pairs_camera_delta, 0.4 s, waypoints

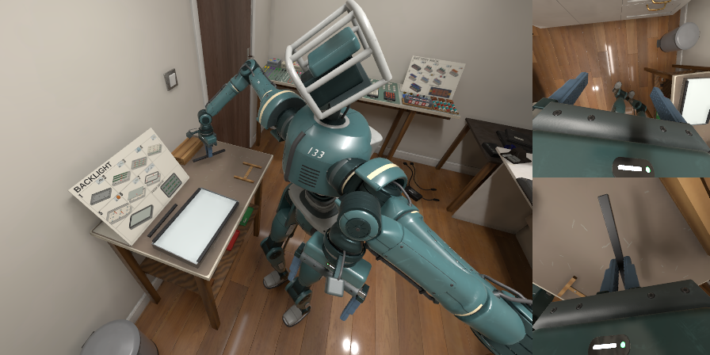R -301 -124 1273, -5 77 63, -62 -52 59, 11. L 105 232 487, -20 83 52, -79 -45 41, 110. Base. Camera 884, 5 -72 -69

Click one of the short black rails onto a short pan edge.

R: position x=+45 y=+80 z=-80 rotation rx=-6.4 ry=+23.2 rz=+18.8 grip=-11 | L: position x=+0 y=+0 z=+0 | base forward=+0 left=+0 turn_left=+0.0
